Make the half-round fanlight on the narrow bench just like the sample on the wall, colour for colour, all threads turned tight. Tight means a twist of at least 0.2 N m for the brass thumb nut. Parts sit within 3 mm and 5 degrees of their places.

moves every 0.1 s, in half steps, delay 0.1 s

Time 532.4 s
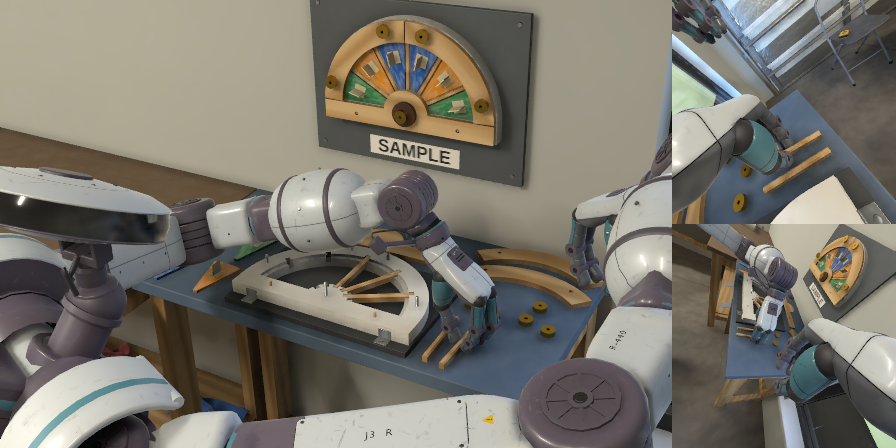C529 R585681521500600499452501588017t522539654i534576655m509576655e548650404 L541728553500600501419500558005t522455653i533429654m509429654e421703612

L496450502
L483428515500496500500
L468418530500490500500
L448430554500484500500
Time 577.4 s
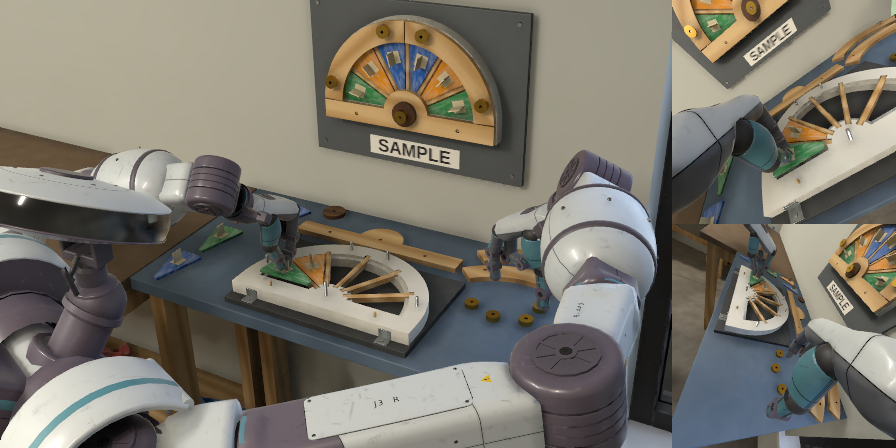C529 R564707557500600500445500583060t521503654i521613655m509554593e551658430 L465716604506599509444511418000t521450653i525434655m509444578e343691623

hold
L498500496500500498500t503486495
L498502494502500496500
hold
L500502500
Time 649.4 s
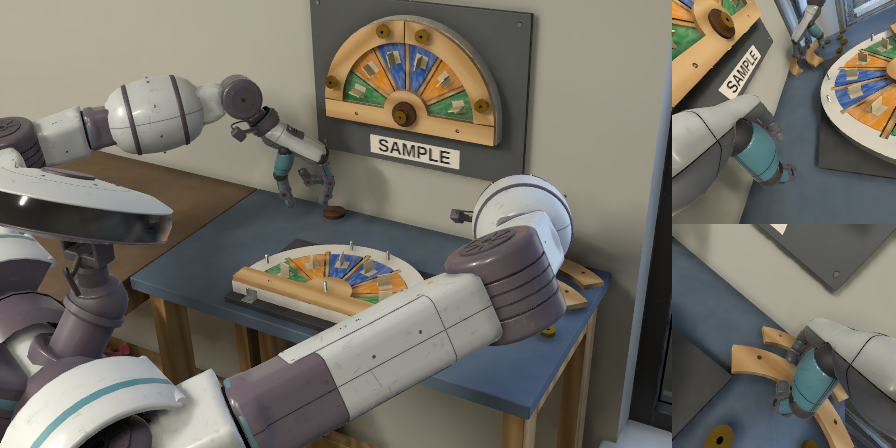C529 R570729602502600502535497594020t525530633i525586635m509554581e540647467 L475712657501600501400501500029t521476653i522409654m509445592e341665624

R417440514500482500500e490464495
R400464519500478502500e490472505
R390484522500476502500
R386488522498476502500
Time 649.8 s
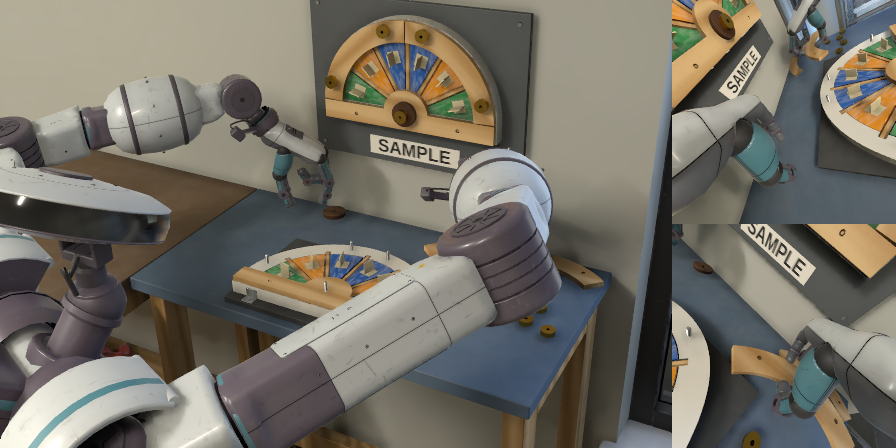C529 R552718606502600503522497597020t524530633i525586635m509555579e538639467 L475712657501600501400501500029t521476653i522409654m509445592e341665624

R384494520498476502500
R386490522500476500500e486492525
R388492522500476500500e484492527
R386490522500476502500e484494527
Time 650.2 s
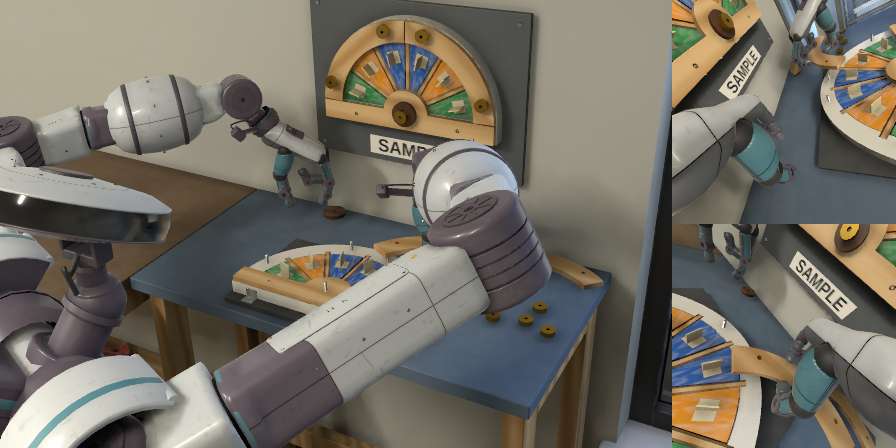C529 R529717610502600503506497600020t524530633i525586635m509555579e536637470 L475712657501600501400501500029t521476653i522409654m509445592e341665624

R386492522500476502500e484498531
R388492520500476502500e481500537
R386492522500476502500e479500537
R388492522500476502500
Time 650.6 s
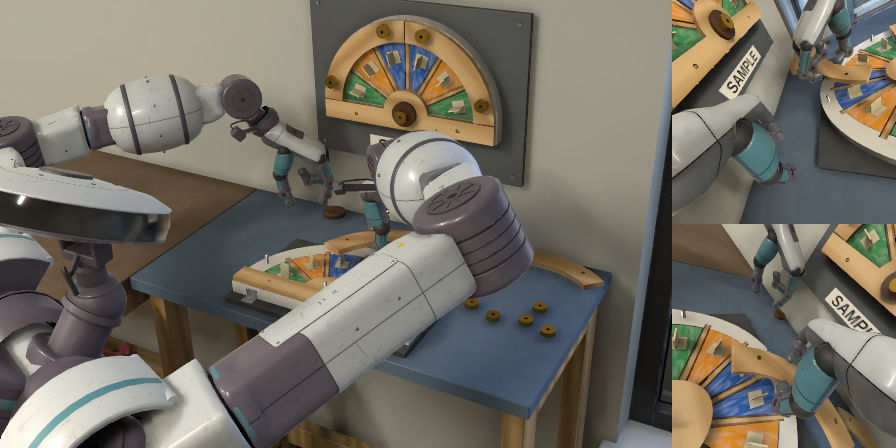C529 R506715614501600503488498599020t524530633i525586635m509555579e532636477 L475712657501600501400501500029t521476653i522409654m509445592e341665624

R388490522500476500500
R390494520498476500500e475508542
R394494520500478502500e473506544
R405500517500480502500e475510540
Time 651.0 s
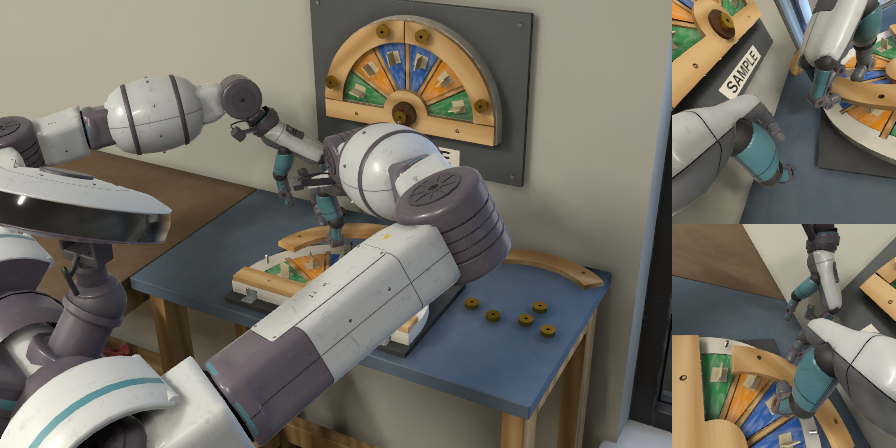C529 R486714618501600502474498596020t524530633i525586635m509555579e527636485 L475712657501600501400501500029t521476653i522409654m509445592e341665624

R423508514500484500500e479514535
R443522510500488500500e486518527
R467524508500492502500e490516521
R488524501e497512510
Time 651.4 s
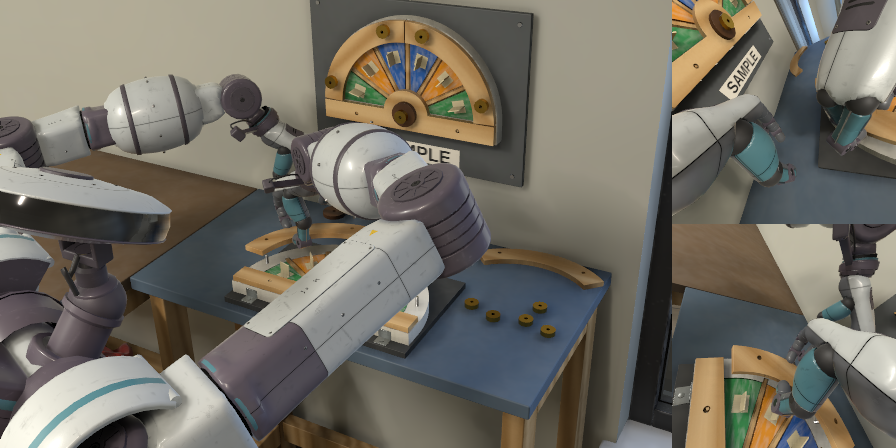C529 R468716622501600502462498592020t524530633i525586635m509555579e522639493 L475712657501600501400501500029t521476653i522409654m509445592e341665624

Re502506500
R500504500
hold
R500502500
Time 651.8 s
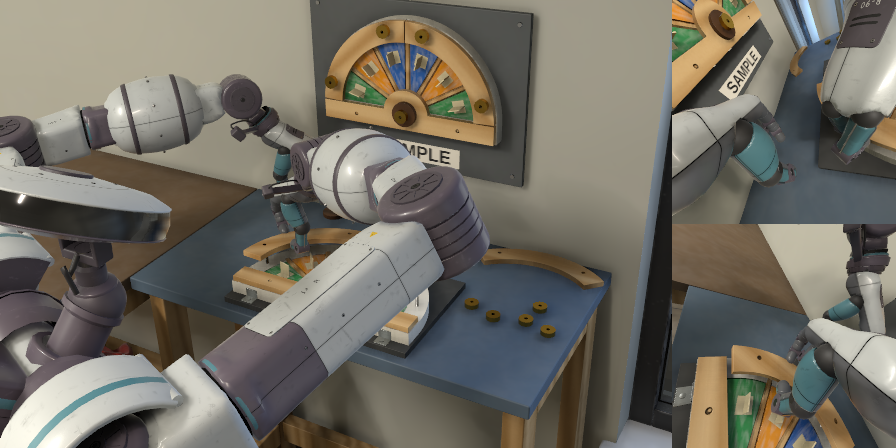C529 R467718622500600502461498592020t524530633i525586635m509555579e522640494 L475712657501600501400501500029t521476653i522409654m509445592e341664624

hold
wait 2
R500500500500500498500
R502502498500502496500
R504504496498502494500
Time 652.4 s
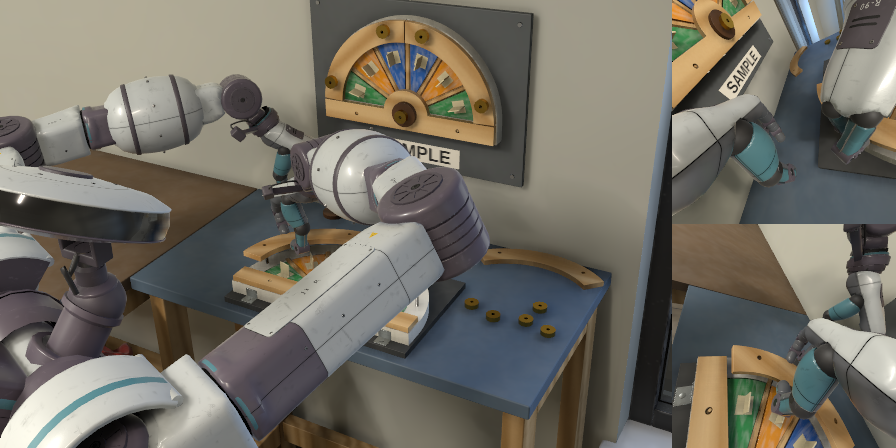C529 R468719622500600502461498592020t524530633i525586635m509555579e522640494 L475712657501600501400501500029t521476653i522409654m509445592e341664624

R502506496498502494500
R500506498
R500506500
R502508500
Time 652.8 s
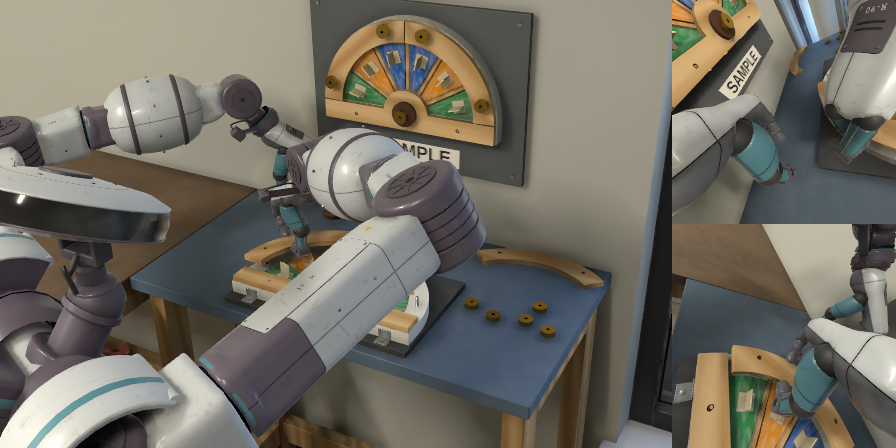C529 R468720621503600501462500593020t524530633i525586635m509555579e521638494 L475712657501600501400501500029t521476653i522409654m509445592e341664624

R502510500
R500510500
R500510500
R500510500
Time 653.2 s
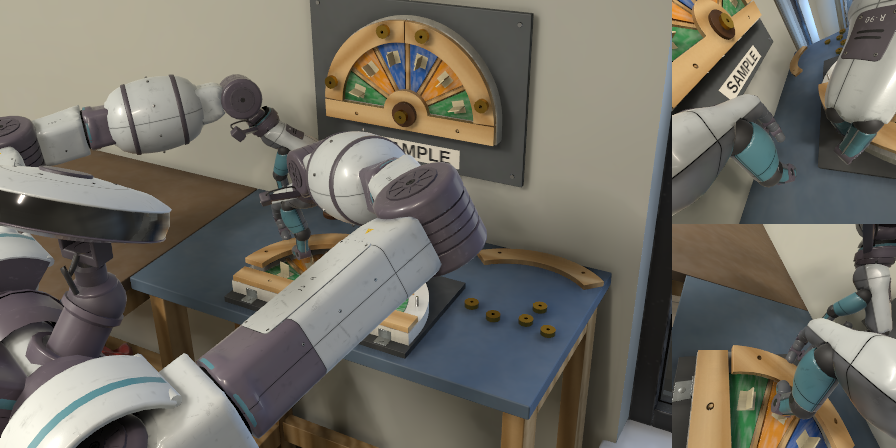C529 R468722621503600501462500593020t524530633i525586635m509555579e521639495 L475712657501600501400501500029t521476653i522409654m509445592e341664624

R500512500
R500512500
R500510500
R500510500
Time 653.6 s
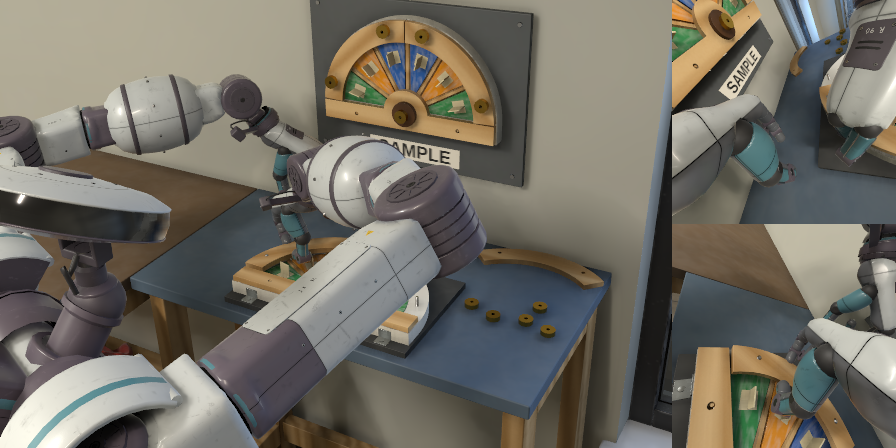C529 R468724621504600501462500593020t524530633i525586635m509555579e521640495 L475712657501600501400501500029t521476653i522409654m509445592e341664624

R500508500
R500506500
Rt501509497i501491498m500501499
hold
hold
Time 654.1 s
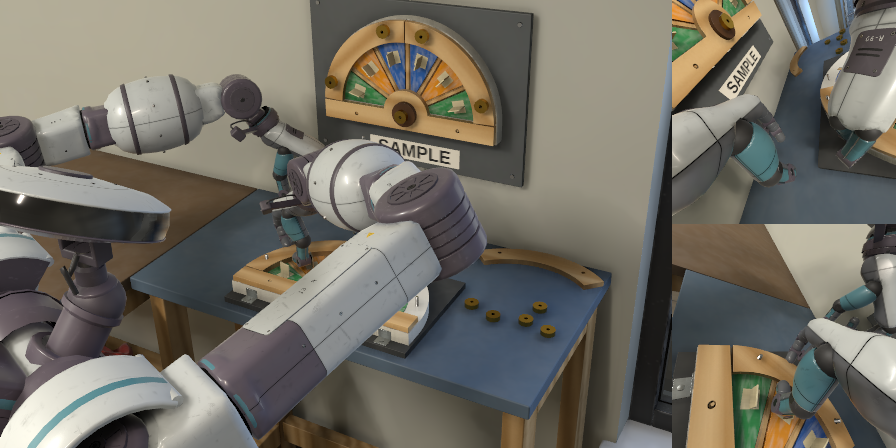C529 R468725621503600502462500593021t524530633i525586635m509556579e521641495 L475712657501600501400501500029t521476653i522409654m509445592e341664624

Rt501505498i501495499
Rt499500500i500499500m500499501
Rt500499500i500501500
hold
Rt500499500i500501500
R500502500t500498500
Rt500495501i499504500
Rt500495500
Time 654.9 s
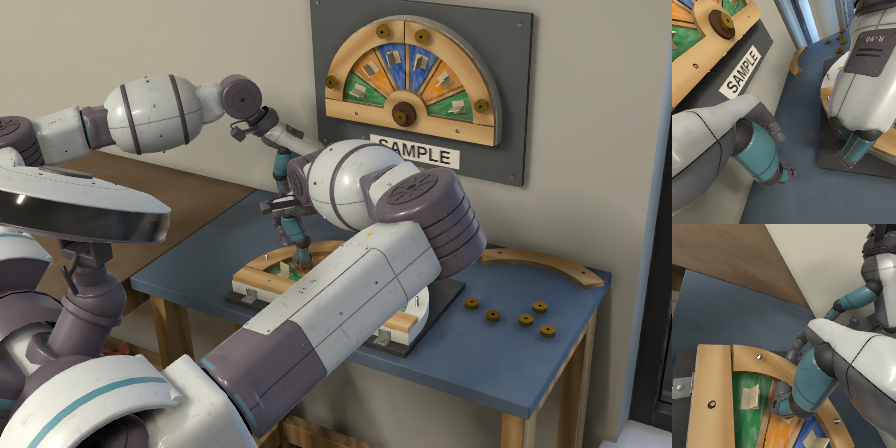C529 R468726621504600501462500593024t524528633i525588635m509555579e521641495 L475712657501600501400501500029t521476653i522409654m509445592e341664624

Rt500496500
Rt500497500
R502488500t500497501i500501500m500499505
R506466500m500499508e501486492
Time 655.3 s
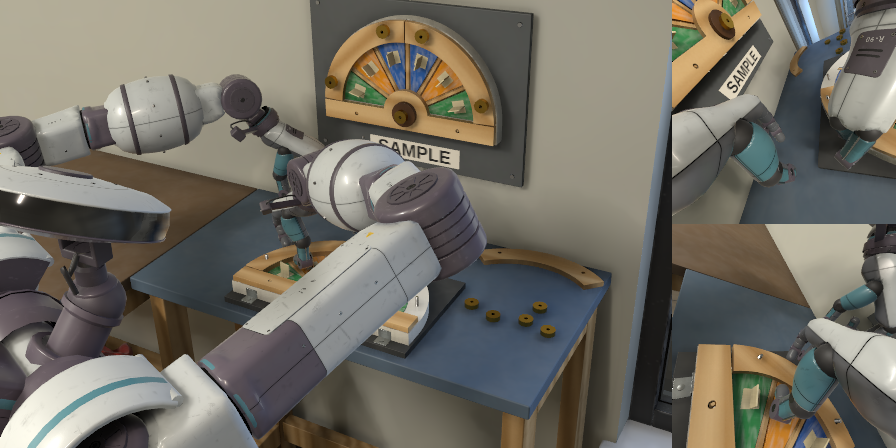C529 R468726621504600501462500593030t524523633i525591635m509555580e521641495 L475712657501600501400501500029t521476653i522409654m509445592e341664624

R534456496502502500500t500501500m500499509e509482481
R575466493500506502500m500500507e527500466
R611480490500510502500m500500505e537514459
R631498488500512502500t500501500e541526455
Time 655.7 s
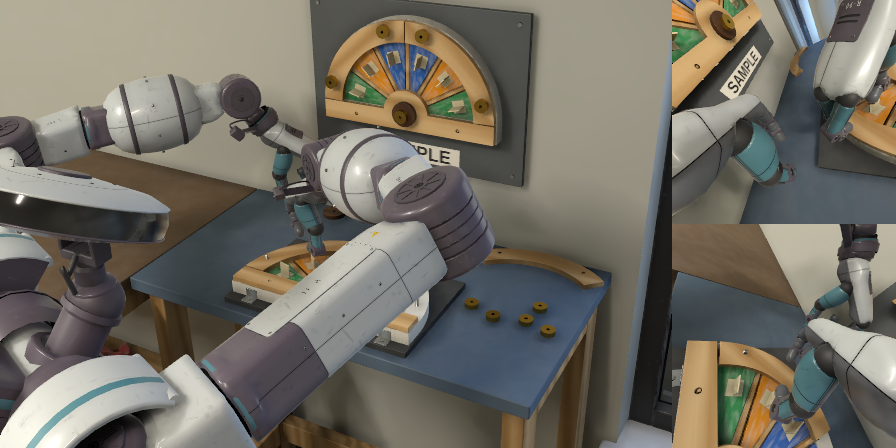C529 R478718620503600501465500594030t524523633i525592635m509554590e524639492 L474711657502600501400502500029t521476653i522409654m509445592e341665624

R637504492502512502500e539528455
R635506494502512502500m500501501e535534464
R635504498500510500500e528538474
R636506500500510500500e521538482
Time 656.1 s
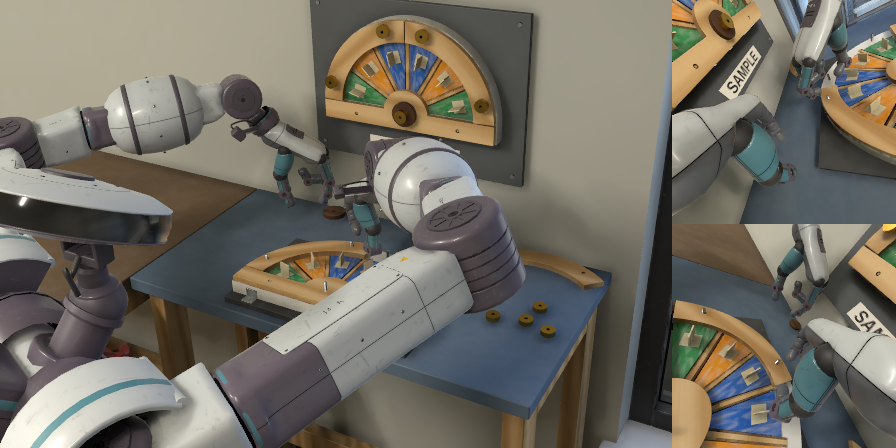C529 R506719619502600502473498596029t524524633i525592635m509554592e532645483 L475712657501600501400501500029t521476653i522409654m509445592e341665624

R638506506502512500500e515536493
R638508510500512500500e508542501
R631506514500510500500e501542514
R623508515500510500500e494542524
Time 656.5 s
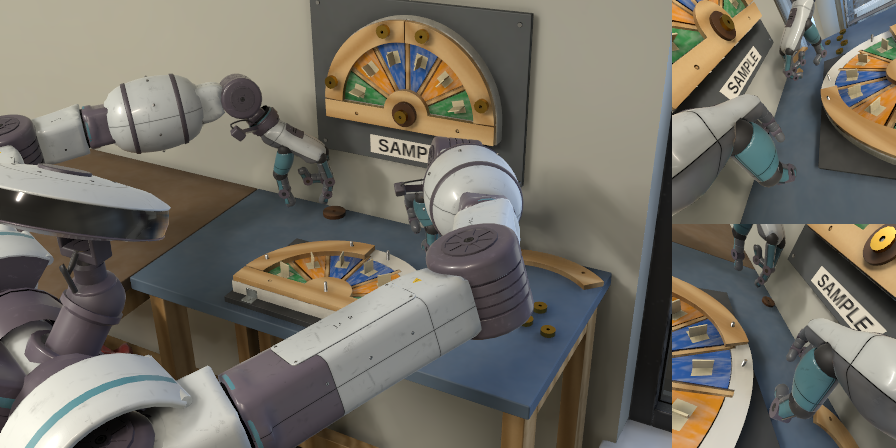C529 R534720620501600502480498598029t524524633i525592635m509555593e535653480 L475712657501600501400501500029t521476653i522409654m509445592e341664623

R611504516502510498500e490530529
R591504513502508498500e486524529
R570512509500506498500
R553516510500504498500
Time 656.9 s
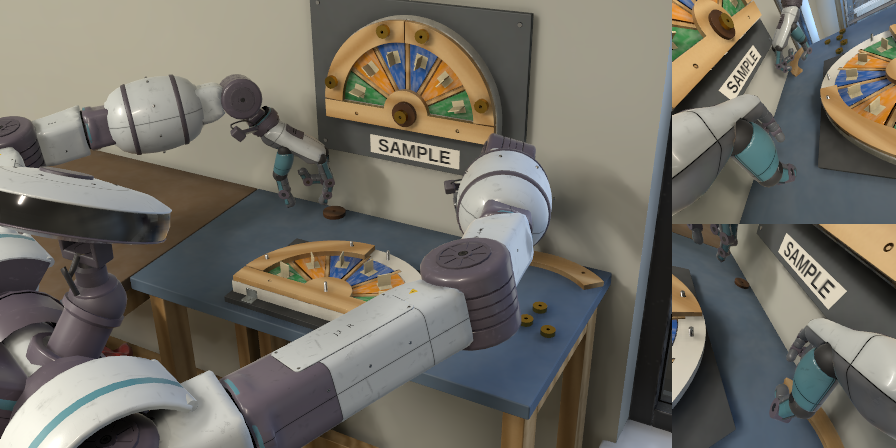C529 R555721622500600502486498599029t524524633i525592635m509555593e533661486 L475712657501600501400501500029t521476653i522409654m509445592e341665624

R542522507500504498500
R530528504
R518528501
R506528502
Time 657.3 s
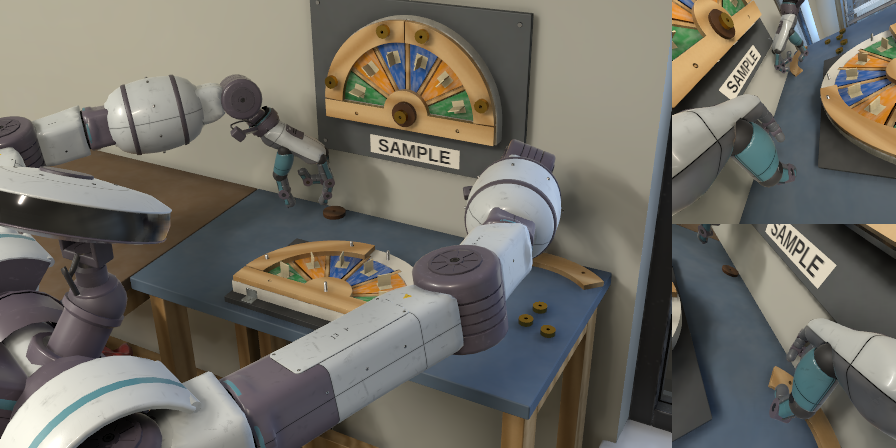C529 R563726623500600502488498599029t524524633i525592635m509555593e531667490 L475712657501600501400501500029t521476653i522409654m509445592e341665624

R500518502
R498510502
R500502500
hold
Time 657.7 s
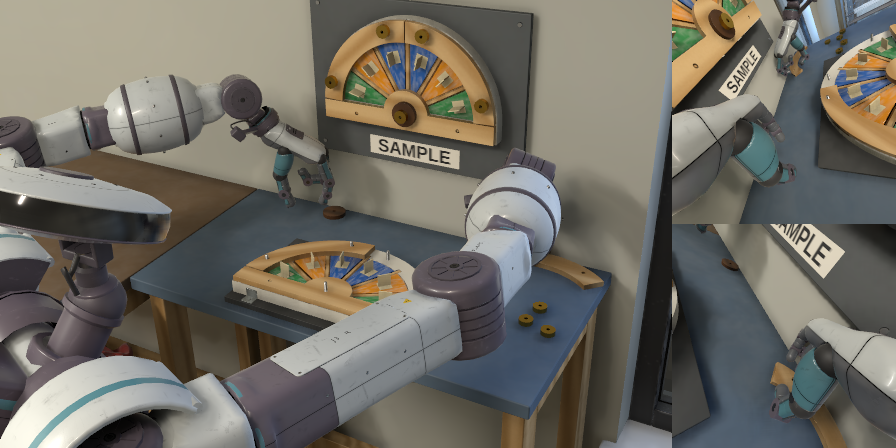C529 R563729624501600502488498599029t524524633i525592635m509555593e530669491 L475712657501600501400501500029t521476653i522409654m509445592e341665624

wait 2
R498512502502502500500
R498522504
R498524502
R500516502
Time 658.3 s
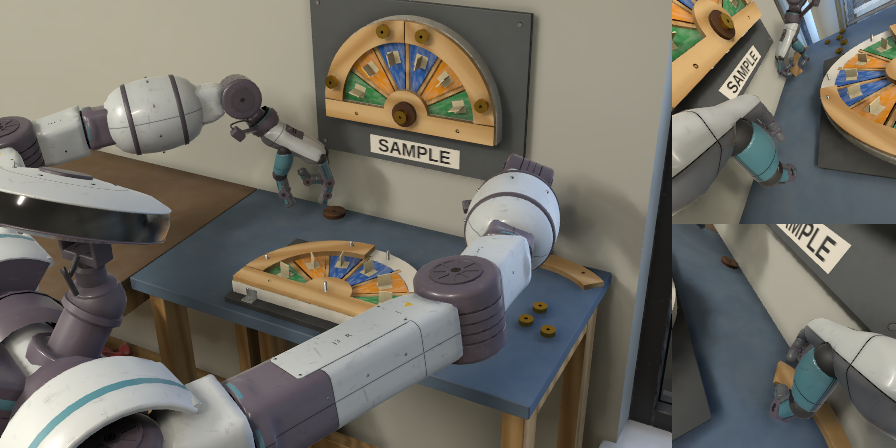C529 R563732624501600503488497599029t524524633i525592635m509555593e531671491 L475712657501600501400501500029t521476653i522409654m509445592e341665624

R500512500
R500510500e500502502
Re500498502
R500506500
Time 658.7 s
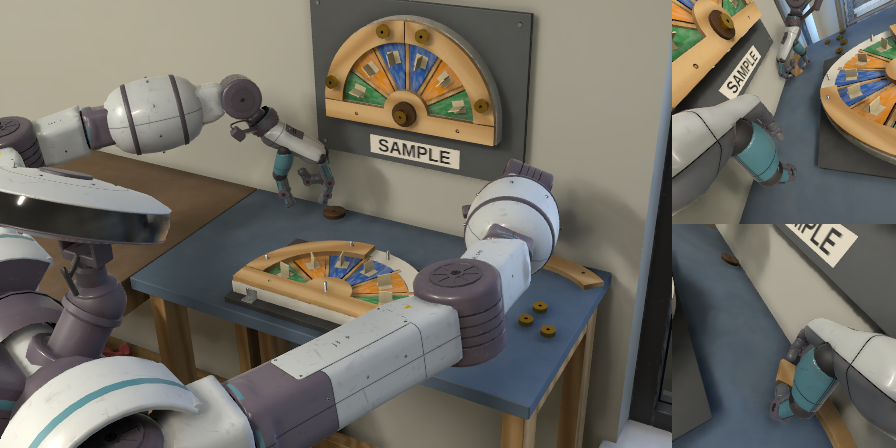C529 R563734624501600503489497599029t524524633i525592635m509555593e531672491 L475712657501600501400501500029t521476653i522409654m509445592e341665624

hold
Rt500501500i500498500
Rt500504500i501495500
Rt500505500
Ri501495500
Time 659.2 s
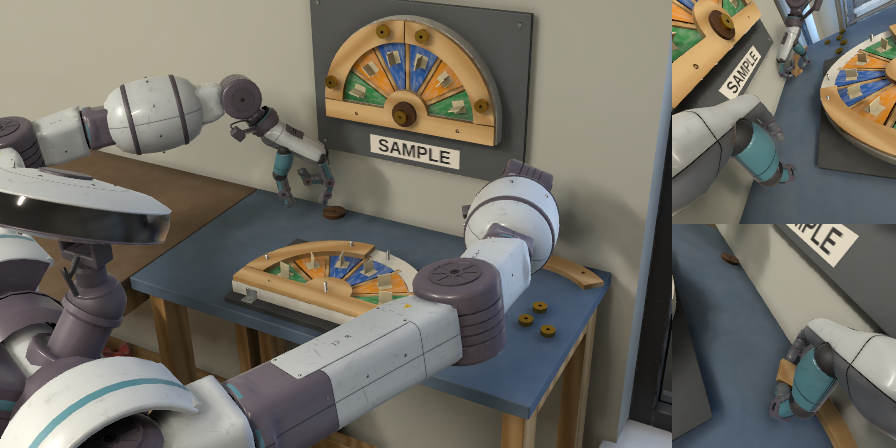C529 R563734624501600503489497599025t524526633i525589635m509555593e531671491 L475712657501600501400501500029t521476653i522409654m509445592e341665624

Rt500504500i500495500
Rt500499501i499500500
Rt500502500i500497499m500500498
Rt501506499i501494498m500499496
Rt501508498i502491497
Rm500500496
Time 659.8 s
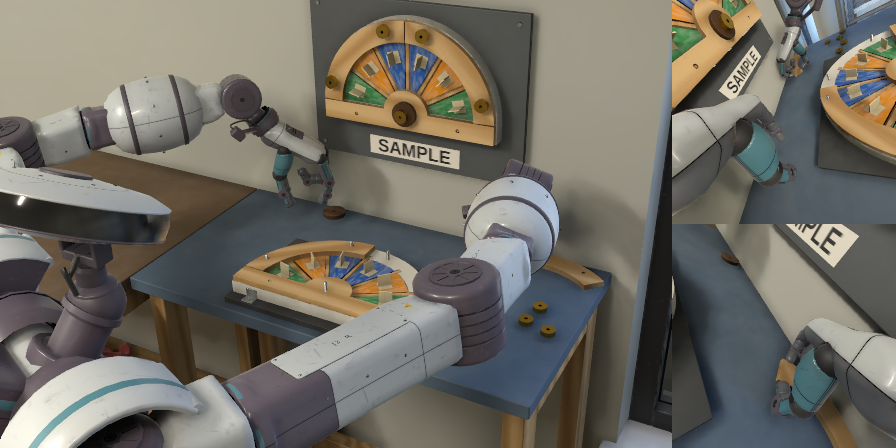C529 R563734624501600503489497599021t524529633i525586635m509554590e531672491 L475712657501600501400501500029t521476653i522409654m509445592e341665624

Rt501509498i502490497m500500496
Ri501490497m500500496
Rm500500496
Rm500500496
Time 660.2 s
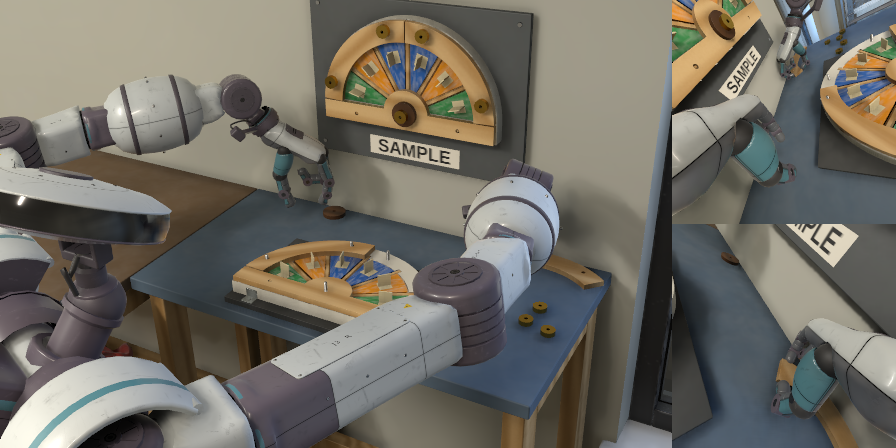C529 R563734624501600503489497599020t524530633i526585635m509554585e531671491 L475712657501600501400501500029t521476653i522409654m509445592e341665624

R496504496
R493504489m500500497
R487504479
R482504469m500501498
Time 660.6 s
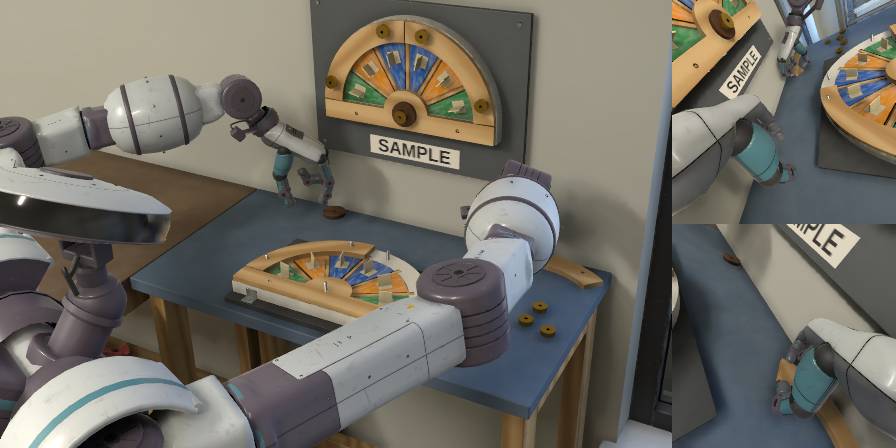C529 R562734623501600503488497599020t524530633i525586635m509554581e532671489 L475712657501600501400501500029t521476653i522409654m509445592e341665624

R477502460e532476444
R475502458
R475502460
R477502464
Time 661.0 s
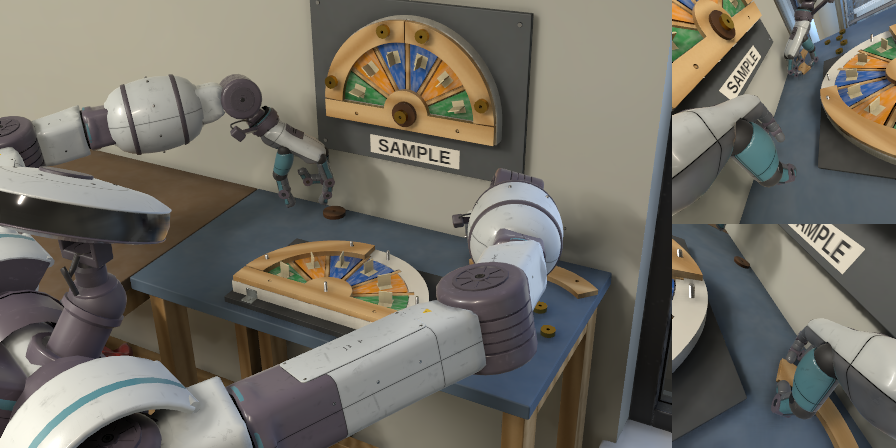C529 R557734615502600503489497599020t524530633i525586635m509555579e537667479 L475712657501600501400501500029t521476653i522409654m509445592e341665624

R484502473
R489502483
R497502492
hold
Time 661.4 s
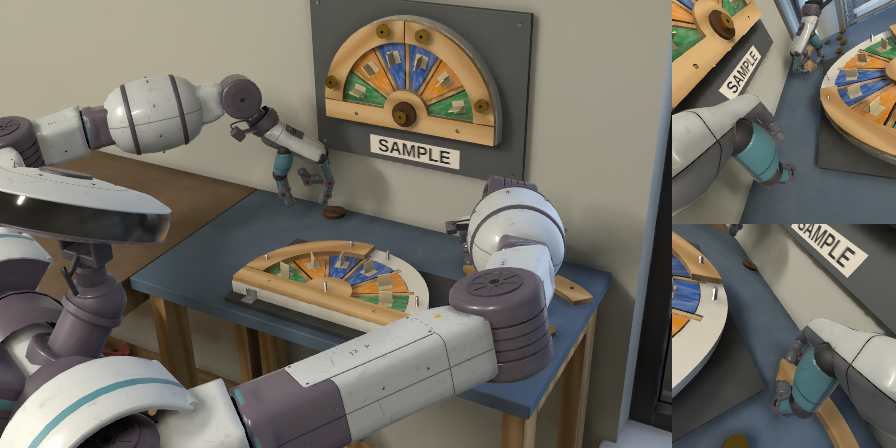C529 R554734610501600503488497599020t524530633i525586635m509555579e541664472 L475712657501600501400501500029t521476653i522409654m509445592e341665624

R500502500
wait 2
Rt501504499i501495499
Rt501500500i500499500
Rt500499500i500501500
hold
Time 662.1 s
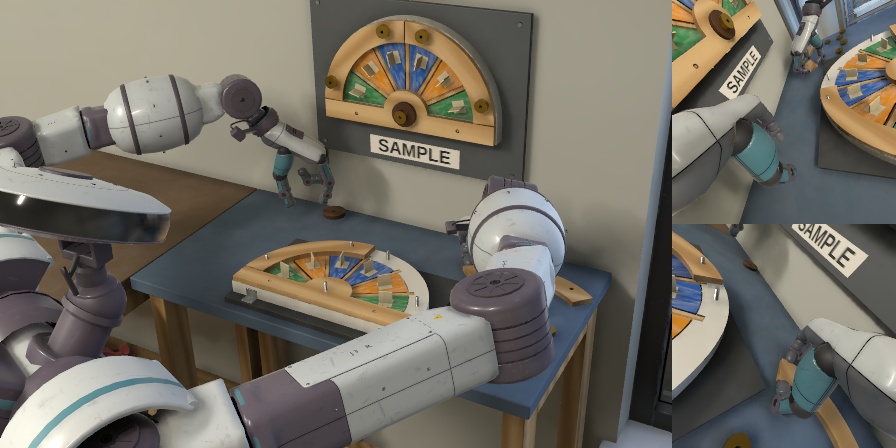C529 R554734610501600503488497599021t524530633i525587636m509555579e541664472 L475712657501600501400501500029t521476653i522409654m509445592e341665624

Rt500498500i500501500
hold
Rt500495501i499504500
Rt500495501i499505500
Rt500495500
Rt500496500i500501500
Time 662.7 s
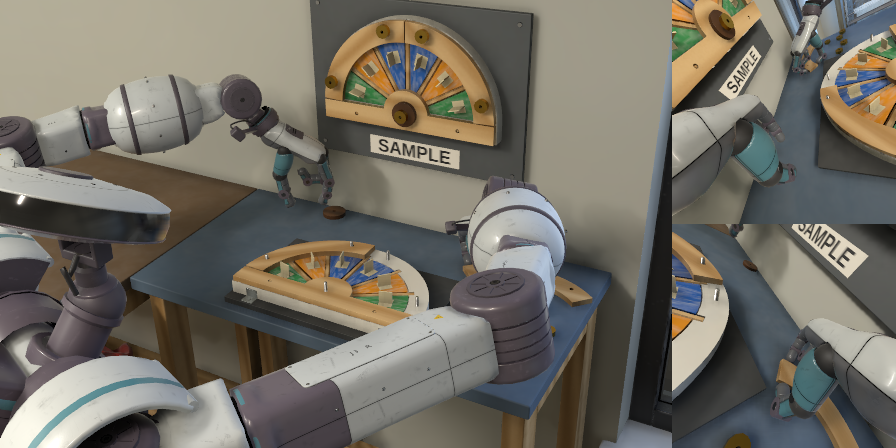C529 R554734610501600503489497599028t524525633i524592635m509555579e541664472 L475712657501600501400501500029t521476653i522409654m509445592e341665624

R502492500t500496501i500501500m500499505
R504472500500502500500t500497502m500500507e498478498
R522460498500514500500t500499501m500500507
R551464494500536500500t500502500m500500507
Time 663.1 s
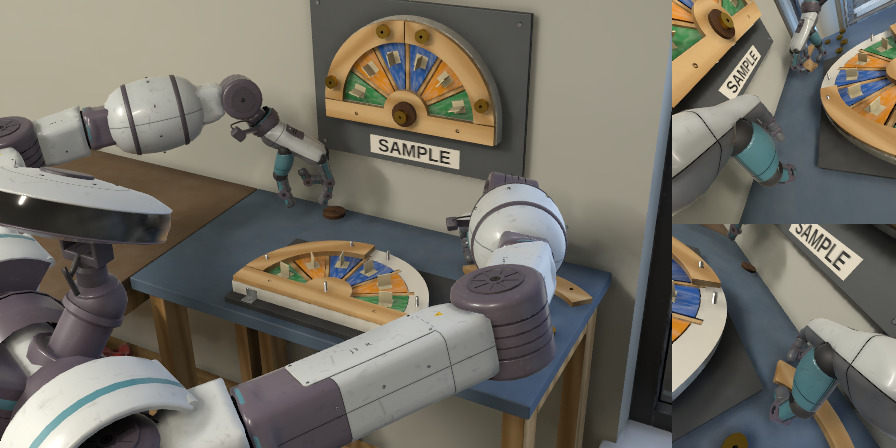C529 R554732610501600503489497599032t524521634i524593635m509554584e541663472 L475712657501600501400501500029t521476653i522409654m509445592e341665624

R573478489500550500500t500503499m500500506
R577488488500554500500e492448499
R569496491500548500500m500500502e487452507
R557502494500538498500
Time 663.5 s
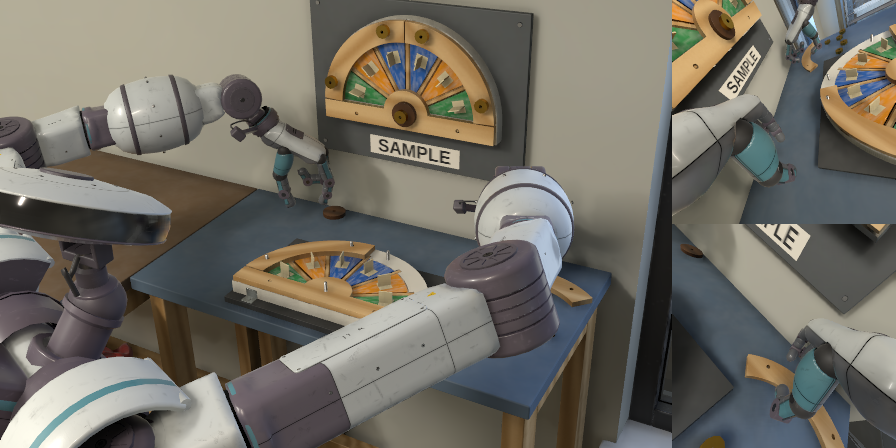C529 R569727608501600503523497597030t524524633i524593635m509555592e540653471 L475712657501600501400501500029t521476653i522409654m509445592e341665624

R536508495500526498500m500500501
R518516495
R504516500
hold
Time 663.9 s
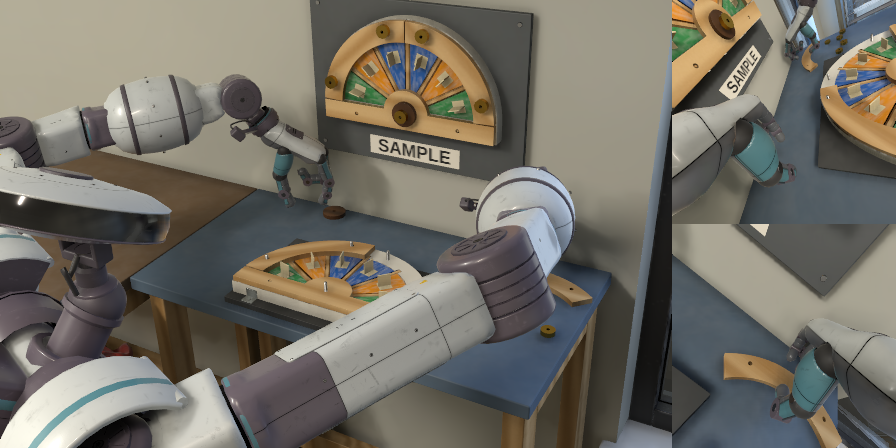C529 R575728607502600503538497592029t524524633i524593635m509555593e539649472 L475712657501600501400501500029t521476653i522409654m509445592e341665624

hold
hold
hold
hold
R500512500
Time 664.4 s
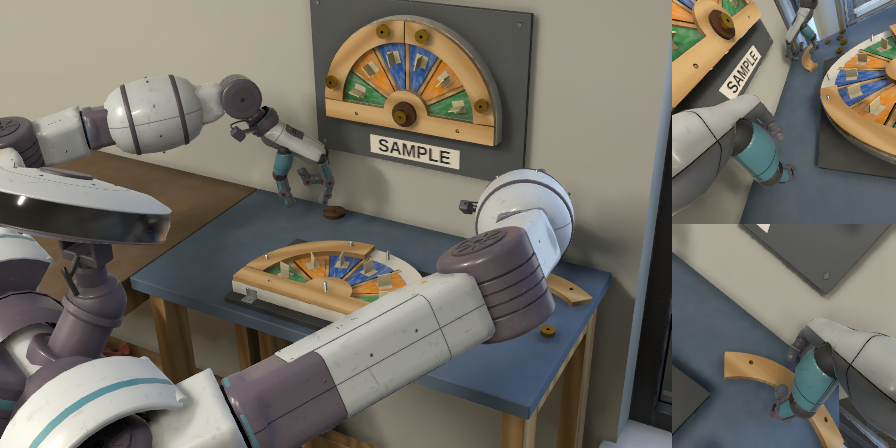C529 R575729607503600503538497593029t524524633i524593635m509555593e539650472 L475712657501600501400501500029t521476653i522409654m509445592e341665624

R498522500498502500500
R498524500
R498518500500500500500
R500514498
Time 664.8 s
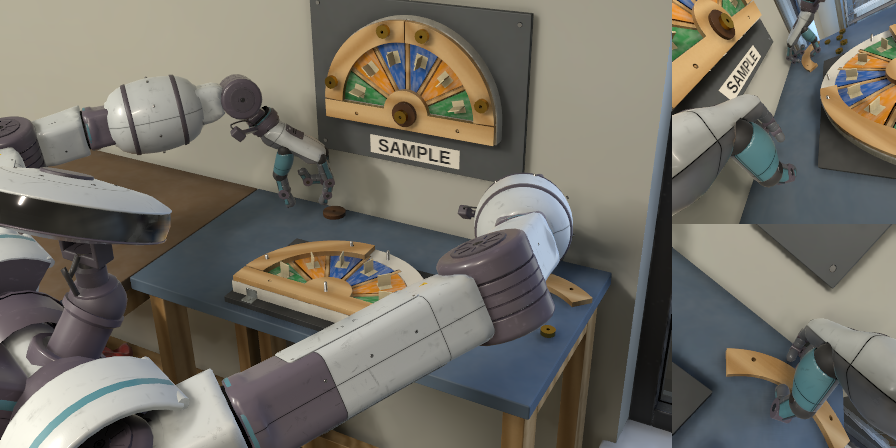C529 R575732607503600502539497592029t524524633i524593635m509555593e538651473 L475712657501600501400501500029t521476653i522409654m509445592e341665624

R500510498
R500504500
Rt500501500i500498500
Rt500504500i500495500
hold
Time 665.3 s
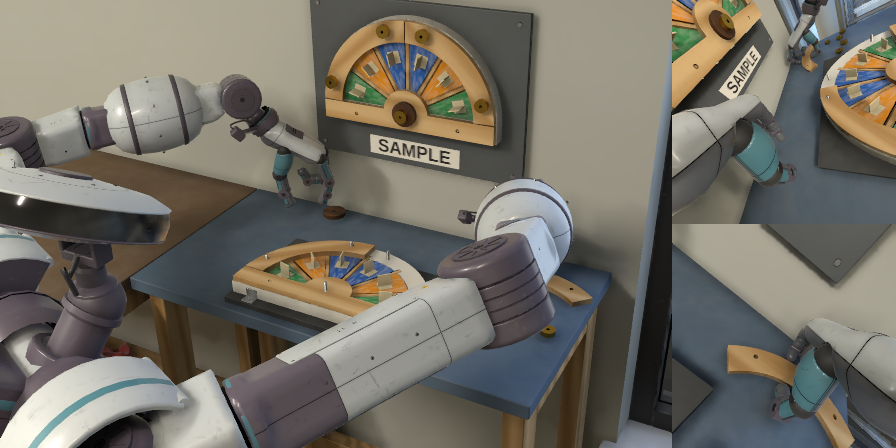C529 R575734607503600502538497592029t524524633i524593635m509555593e539652473 L475712657501600501400501500029t521476653i522409654m509445592e341665624

Rt500505500i500495500
Ri500495500
Ri500495500
Rt501500500i500498499
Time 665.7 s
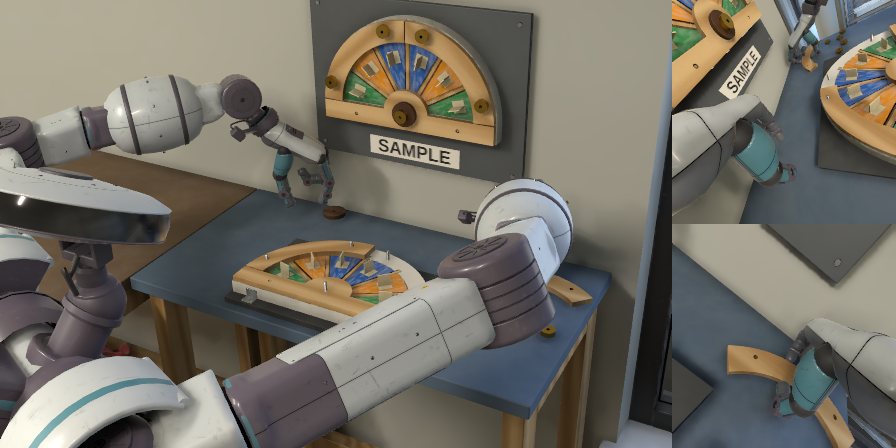C529 R575734607503600502538497592022t524529633i525587635m509555593e539652473 L475712657501600501400501500029t521476653i522409654m509445592e341665624

Rt501504499i501495498m500500497
Rt501507498i501492497m500499496
Rt501508498m500500496
Rt501509498i502490497m500500496
Rt501509498m500500496
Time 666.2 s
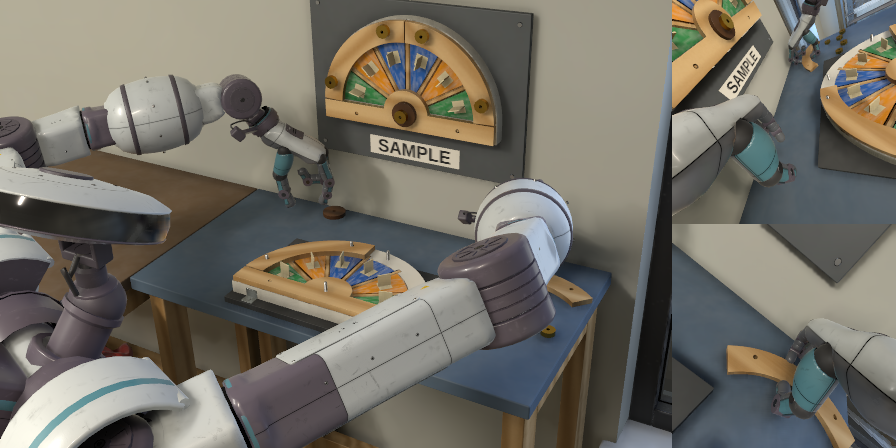C529 R575734607502600502538497592020t524530633i525586635m509554589e539652473 L475712657501600501400501500029t521476653i522409654m509445592e341665624

Rm500500496
Rm500500496
R500504502
R500500502i501490497m500500496
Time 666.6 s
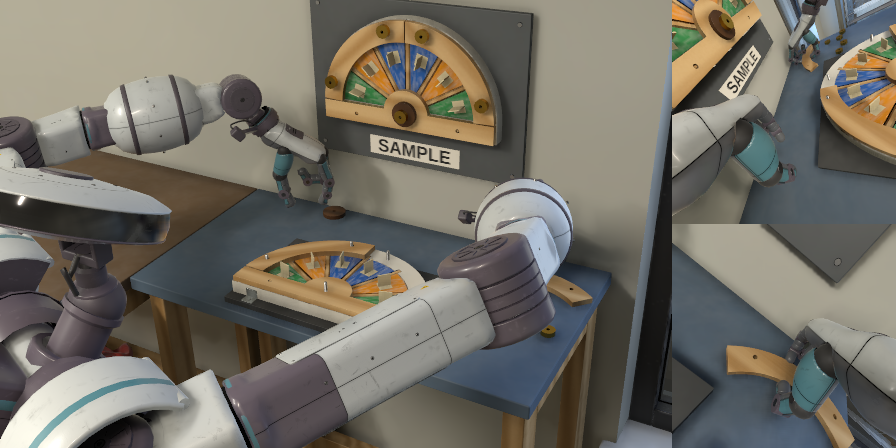C529 R575734607502600502538497592020t524530633i526586635m509554583e539652473 L475712657501600501400501500029t521476653i522409654m509445592e341665624

R494480502500502500500e496480500
R484458499500506500500e490454493
R450442494500520500500m500501498e480418493
R419446486500532500500e481416489
